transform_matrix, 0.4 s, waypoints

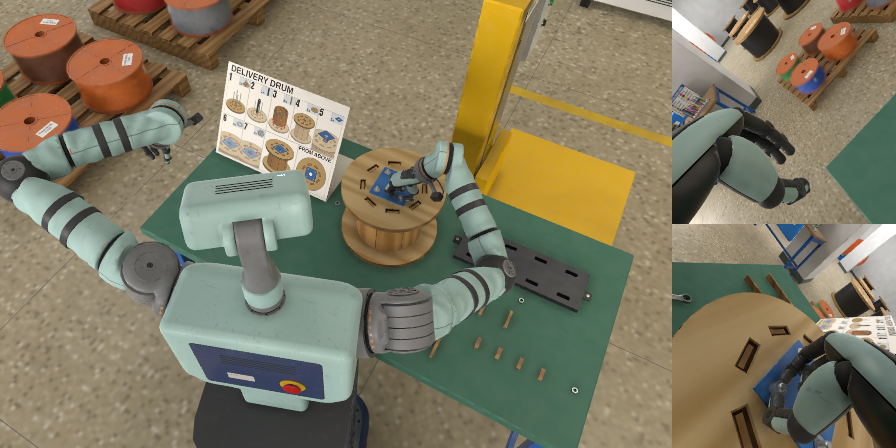R 486 -202 193, 1 0 -100, 16 99 0, 4, tips 14 26 91, 15 48 92, 6 37 53. L 398 376 348, 0 0 -100, -41 -91 0, 27, tips 13 -20 104, 18 -59 105, 3 -59 105. Base. Camera -375 -200 1289, 56 11 -82, 17 -99 -1
right matrix: -0.987 0.159 0.006 0.486 0.159 0.987 -0.004 -0.202 -0.007 -0.003 -1.000 0.193; gripper: 0.004; thumb: 0.014 0.026 0.091; index: 0.015 0.048 0.092; middle: 0.006 0.037 0.053
left matrix: 0.913 -0.409 0.003 0.398 -0.409 -0.913 -0.001 0.376 0.003 0.000 -1.000 0.348; gripper: 0.027; thumb: 0.013 -0.020 0.104; index: 0.018 -0.059 0.105; middle: 0.003 -0.059 0.105
base: 0.000 0.000 0.000

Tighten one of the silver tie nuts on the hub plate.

right matrix: -1.000 0.019 0.004 0.486 0.019 1.000 -0.004 -0.202 -0.004 -0.004 -1.000 0.193; gripper: 0.005; thumb: 0.014 0.025 0.091; index: 0.016 0.050 0.093; middle: 0.006 0.036 0.054
left matrix: 0.913 -0.409 0.003 0.398 -0.409 -0.913 -0.002 0.376 0.003 0.000 -1.000 0.348
